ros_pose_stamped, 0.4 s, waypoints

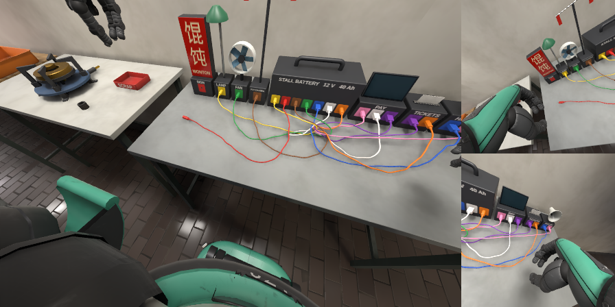R 471 -337 169, 9 6 -99, 87 -49 5, 19, tips 15 30 125, 23 64 125, 6 63 125, -10 40 66, -21 39 60. L 396 393 358, 0 -1 -100, -96 -27 0, 19, tips 15 -29 124, 24 -63 125, 6 -64 125, -10 -40 66, -21 -39 59. Base. Head 21 46. Camera 134 30 451, 54 25 -80, 36 -93 -5
right_pose: {position: {x: 0.4706, y: -0.3368, z: 0.1691}, orientation: {x: -0.862, y: -0.504, z: -0.055, w: 0.002}}
right_gripper: {position: 0.0185}
right_thumb: {thumb_x: 0.0147, thumb_y: 0.0300, thumb_z: 0.1246}
right_index: {index_x: 0.0235, index_y: 0.0638, index_z: 0.1250}
right_middle: {middle_x: 0.0063, middle_y: 0.0633, middle_z: 0.1250}
right_ring: {ring_x: -0.0100, ring_y: 0.0402, ring_z: 0.0661}
right_little: {little_x: -0.0214, little_y: 0.0391, little_z: 0.0597}
left_pose: {position: {x: 0.3958, y: 0.3930, z: 0.3578}, orientation: {x: 0.798, y: -0.603, z: 0.003, w: 0.003}}
left_gripper: {position: 0.0191}
left_thumb: {thumb_x: 0.0151, thumb_y: -0.0294, thumb_z: 0.1241}
left_index: {index_x: 0.0239, index_y: -0.0634, index_z: 0.1253}
left_middle: {middle_x: 0.0064, middle_y: -0.0637, middle_z: 0.1252}
left_ring: {ring_x: -0.0097, ring_y: -0.0402, ring_z: 0.0663}
left_little: {little_x: -0.0209, little_y: -0.0395, little_z: 0.0590}
base: {forward: 0.0000, left: 0.0000, turn_left: 0.000}
head: {pan: 0.371, tilt: 0.801}

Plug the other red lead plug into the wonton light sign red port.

right_pose: {position: {x: 0.4710, y: -0.3375, z: 0.1686}, orientation: {x: -0.860, y: -0.508, z: -0.052, w: 0.002}}
right_gripper: {position: 0.0186}
right_thumb: {thumb_x: 0.0149, thumb_y: 0.0300, thumb_z: 0.1243}
right_index: {index_x: 0.0227, index_y: 0.0635, index_z: 0.1244}
right_middle: {middle_x: 0.0063, middle_y: 0.0635, middle_z: 0.1251}
right_ring: {ring_x: -0.0098, ring_y: 0.0399, ring_z: 0.0656}
right_little: {little_x: -0.0210, little_y: 0.0391, little_z: 0.0593}
left_pose: {position: {x: 0.3961, y: 0.3923, z: 0.3579}, orientation: {x: 0.797, y: -0.603, z: 0.003, w: 0.003}}
left_thumb: {thumb_x: 0.0152, thumb_y: -0.0287, thumb_z: 0.1244}
left_ring: {ring_x: -0.0098, ring_y: -0.0402, ring_z: 0.0657}
left_little: {little_x: -0.0214, little_y: -0.0395, little_z: 0.0586}
base: {forward: -0.0178, left: 0.0796, turn_left: 0.039}
head: {pan: 0.357, tilt: 0.801}
